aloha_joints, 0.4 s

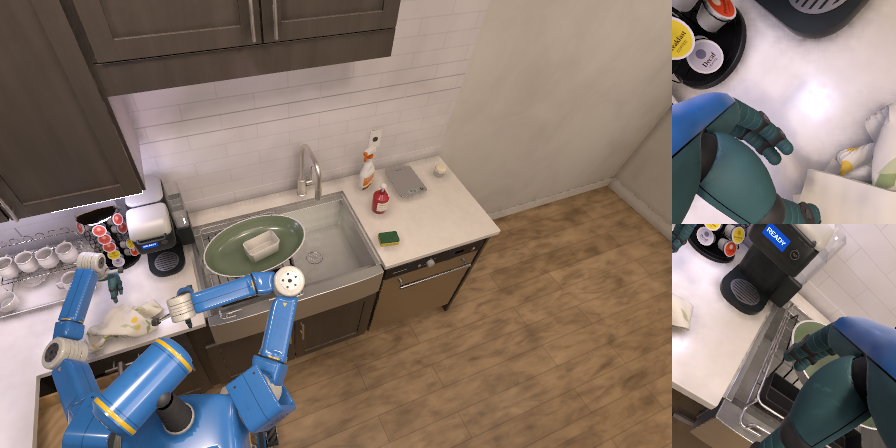R joints 102 52 -65 128 79 -97 97, 442 -13 1193, 0 0 -100, 100 0 0, 96, tips 15 -12 123, 21 106 124, 4 106 125. L joints 65 42 -36 55 61 -98 19, 669 290 1015, -53 -3 -85, -85 -4 53, 51, tips 15 -14 125, 21 -80 126, 4 -80 125. Torso joints 655. Base. Camera -307 -251 2475, 61 -21 -77, -26 -96 7
[1.132, 0.739, -0.631, 0.960, 1.061, -1.703, 0.325, 0.54, 0.015, -0.014, 0.125, 0.021, -0.080, 0.126, 0.004, -0.080, 0.125, 1.779, 0.901, -1.135, 2.233, 1.374, -1.685, 1.698, 1.00, 0.015, -0.012, 0.123, 0.021, 0.106, 0.124, 0.004, 0.106, 0.125, 0.655, 0.000, 0.000, 0.000]

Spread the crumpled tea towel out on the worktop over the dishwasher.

[1.118, 0.735, -0.634, 0.965, 1.056, -1.694, 0.329, 0.54, 0.015, -0.015, 0.124, 0.021, -0.080, 0.125, 0.004, -0.080, 0.125, 1.779, 0.901, -1.135, 2.232, 1.374, -1.685, 1.697, 1.00, 0.015, -0.012, 0.123, 0.021, 0.106, 0.124, 0.004, 0.106, 0.125, 0.655, 0.000, 0.000, 0.000]
